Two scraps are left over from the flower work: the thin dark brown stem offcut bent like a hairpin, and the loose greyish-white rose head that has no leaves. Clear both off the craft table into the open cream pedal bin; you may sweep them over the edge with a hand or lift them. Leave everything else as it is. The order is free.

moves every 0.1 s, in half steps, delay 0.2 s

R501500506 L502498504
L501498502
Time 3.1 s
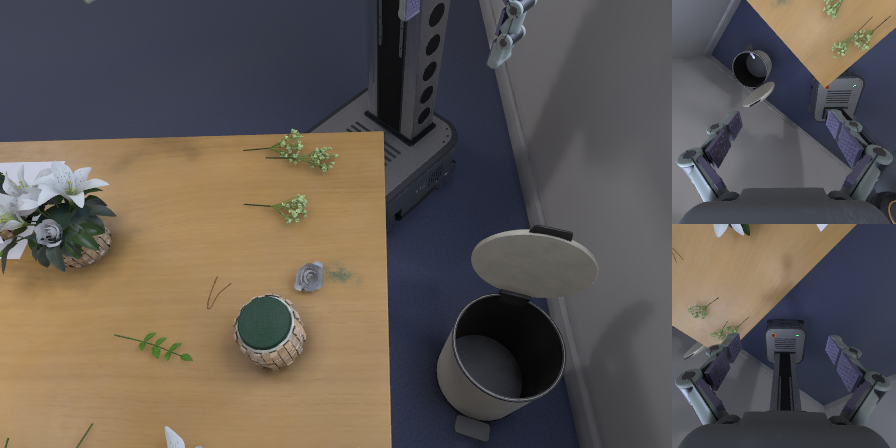C559 R406576395500600500432500574106e437542467 L525575351500600500432500574106e584542401

L504500494498500501500
L507502482495498504500
L513506466492498508500
L517510449490496511500
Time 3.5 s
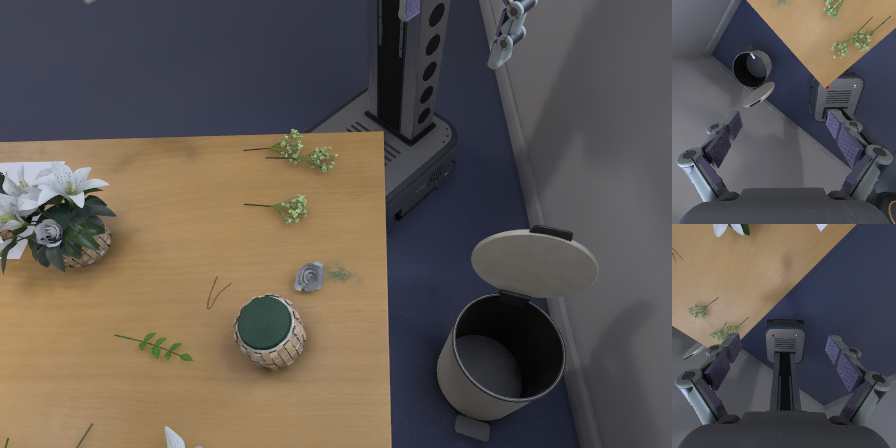C559 R406576395500600500432500574106e437542466 L525575351500600500433500574106e584542401

L522516431487494515500
L526526416485492515500
L528538405483490516500
L526554396483486516500
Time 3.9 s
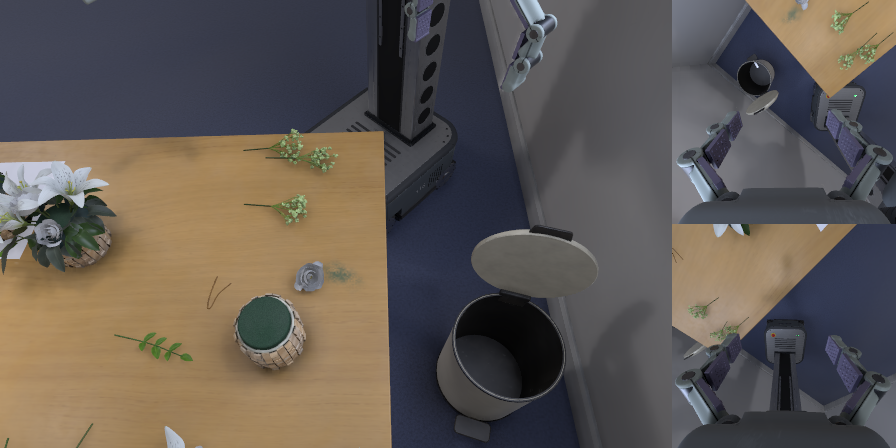C559 R406576395500600500432500574106e437542466 L527577342494600495431499572106e585548398

L520570393485486515500e466624449
L509586393489484514500e449630450
L495602399494484511500
L475618408497486508500
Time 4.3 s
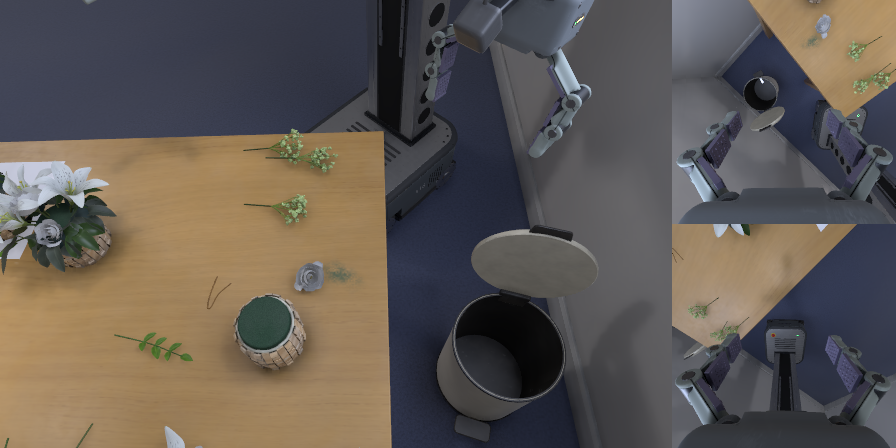C559 R406576395500600500432500574106e437542466 L531585326485598487427498568106e583565392

L452628423502488504500
L428634438504492500500
L406632456508496494500
L386628476511502491500
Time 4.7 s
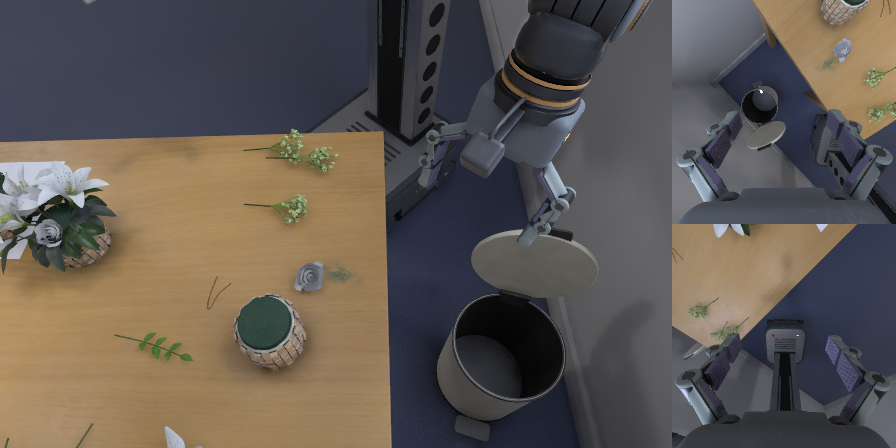C559 R406576395500600500432500574106e437542466 L529600313481597485423495563106e572584385

L370616494511506486500
L360600510511510484500
L357582524510514483500
L360566534510516483500
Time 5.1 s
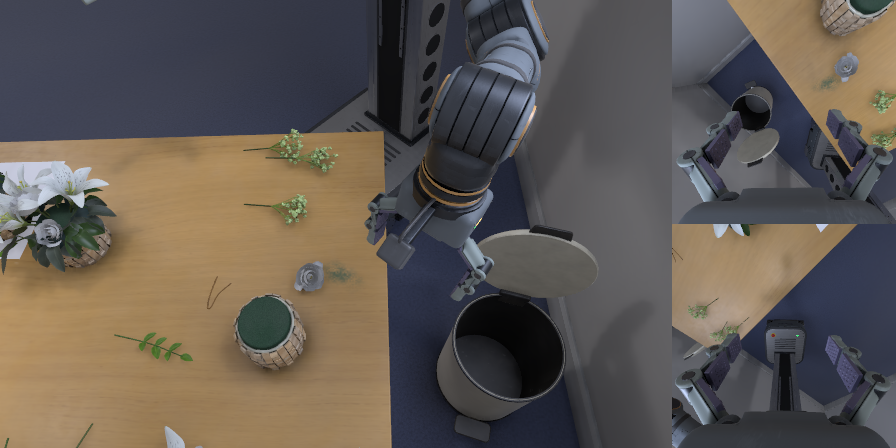C559 R406576394500600500432500574106e437542466 L511622307485599492422493562106e551598381

L369550541508518483500
L383534543506518484500
L402522541502516486500
L423512534501514488500
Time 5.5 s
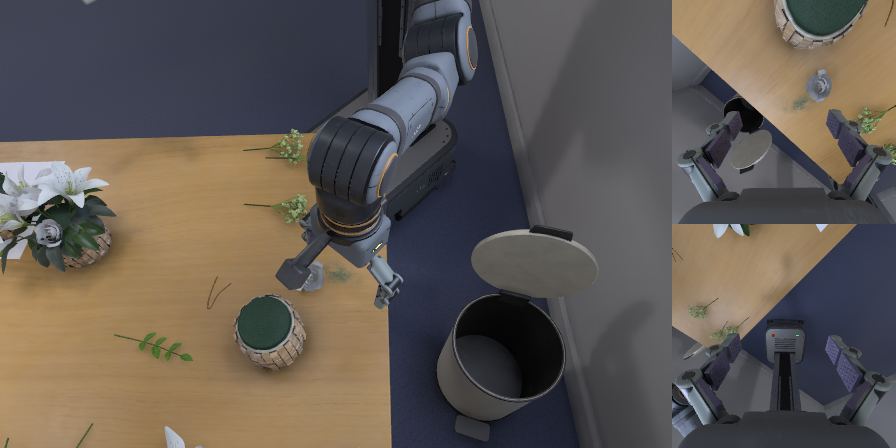C559 R406576394500600500432500574106e437542466 L491633311493600499427496568106e529603381

L446506526
L468502516500506496500
hold
L496498506
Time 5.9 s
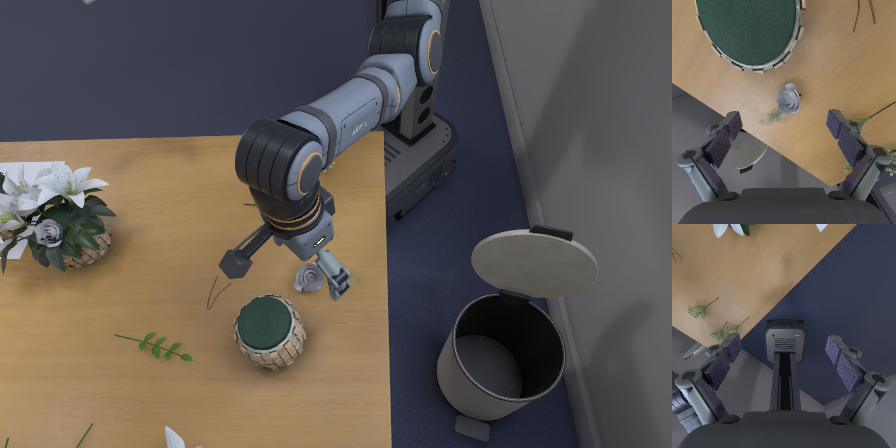C559 R406576395500600500432500574106e437542466 L479635316499600500432500573106e517603384

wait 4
L502496504
L502494505
hold
hold
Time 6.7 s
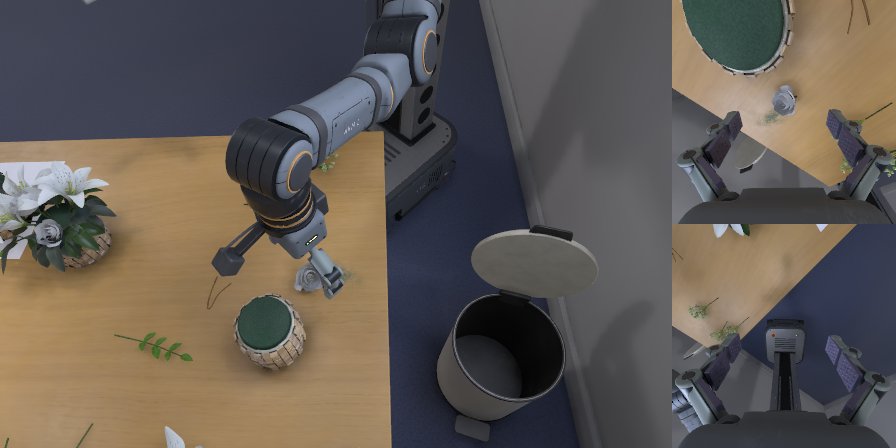C559 R406576395500600500432500574106e437542466 L478636316500600500432500574106e516603384

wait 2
L500508504498500501470
L501520506497500503500
L502536505494500507500
L504546505492500508500
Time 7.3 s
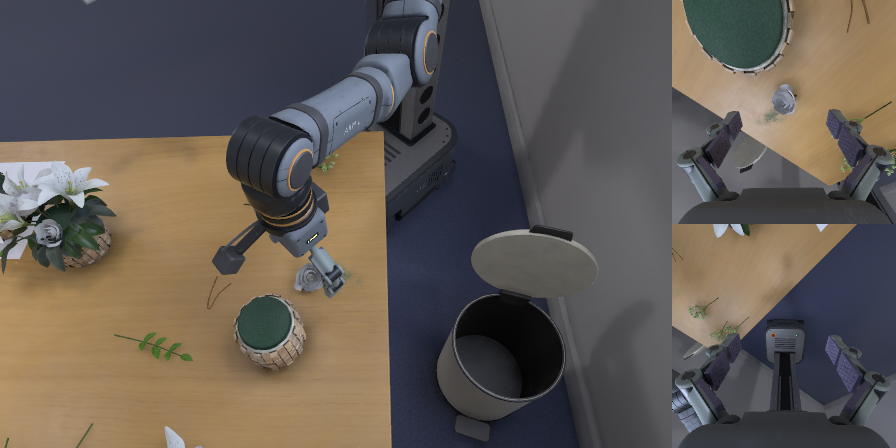C559 R406576395500600500432500574106e437542466 L478635316500600500432500574106e516604384

L504546505492500508500
L502540505
L502524504
L500512504499500503500
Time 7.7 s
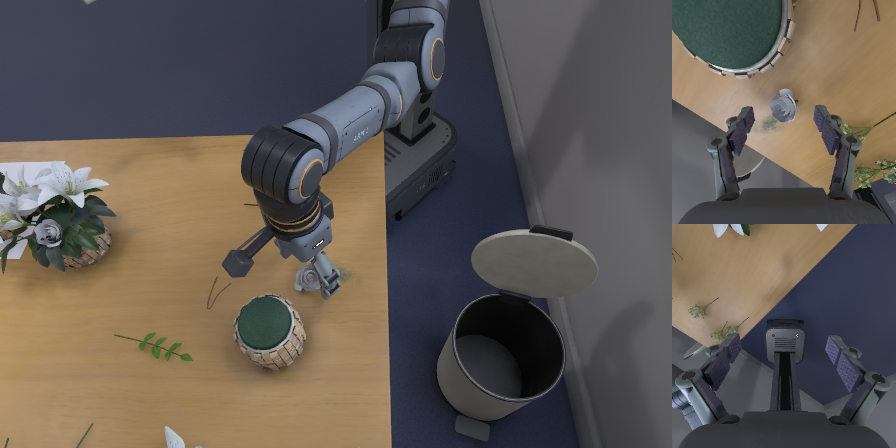C559 R406576395500600500432500574106e437542466 L478642317497600497432500574075e520609386

hold
L501498502498500501460
L501498502498500501460
L501496502500500500460
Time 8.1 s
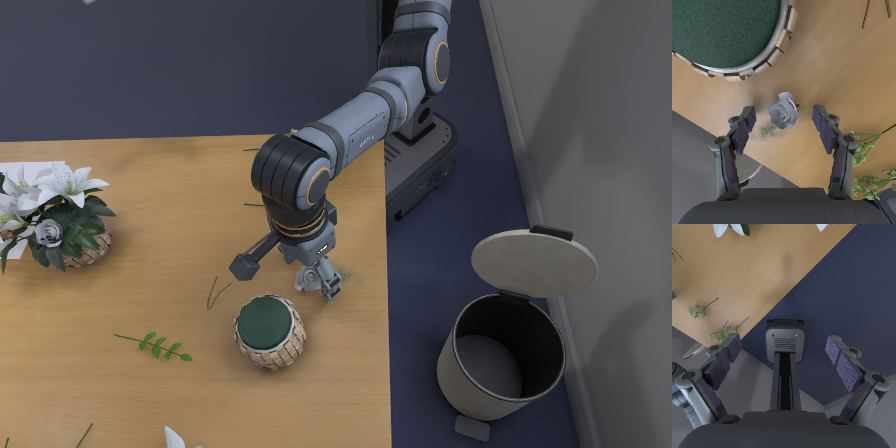C559 R406576395500600500432500574106e437542466 L478645317495600496432500574076e521611387

L502496504500500500460
hold
hold
hold
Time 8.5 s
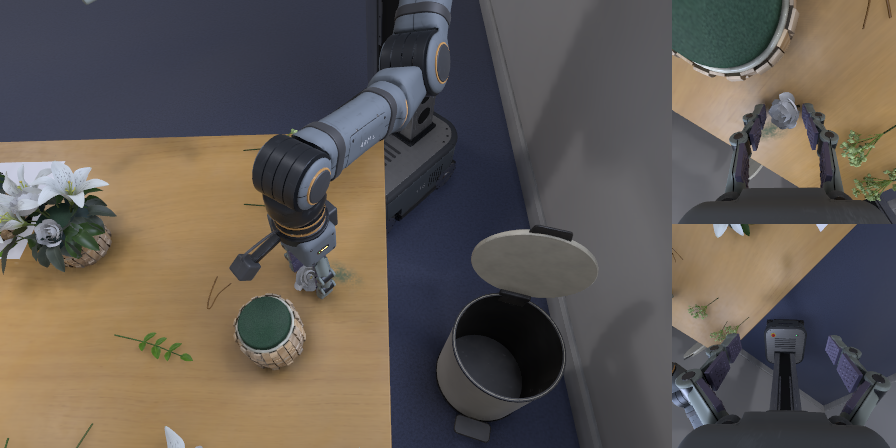C559 R406576395500600500432500574106e437542466 L478645317495600495432500574042e522611387

hold
L499498503
hold
hold
